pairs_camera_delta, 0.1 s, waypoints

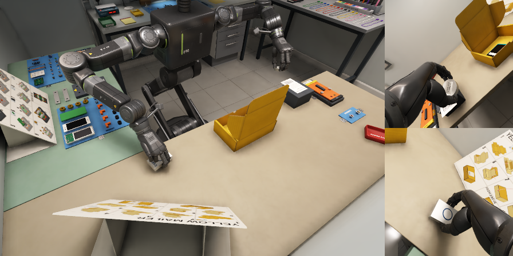R -130 121 842, 1 69 73, 67 53 -51, 50, tips 15 14 125, 23 78 125, 6 79 125, -10 41 60, -21 40 54. L 431 -303 1041, 9 87 49, -26 -45 85, 42, tips 16 -15 125, 24 -71 125, 6 -74 126, -10 -43 56, -22 -42 51. Base. Camera 1524, -1 -69 -73

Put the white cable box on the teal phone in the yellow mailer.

R: position x=-1 y=-37 z=-38 rotation rx=-0.1 ry=+0.2 rz=-0.5 grip=-14 thumb thumb_x=+1 thumb_y=+13 thumb_z=-1 index index_x=-1 index_y=-7 index_z=-1 middle middle_x=+0 middle_y=-7 middle_z=-1 ring ring_x=+0 ring_y=+1 ring_z=-2 little little_x=+0 little_y=+0 little_z=-1 | L: position x=+0 y=+0 z=-1 rotation rx=+0.0 ry=-0.1 rz=+0.1 grip=-14 thumb thumb_x=+1 thumb_y=-14 thumb_z=-2 index index_x=-1 index_y=+7 index_z=-2 middle middle_x=+0 middle_y=+7 middle_z=-2 ring ring_x=+0 ring_y=+0 ring_z=+0 little little_x=+0 little_y=+0 little_z=+0 | base forward=+0 left=+0 turn_left=+0.0
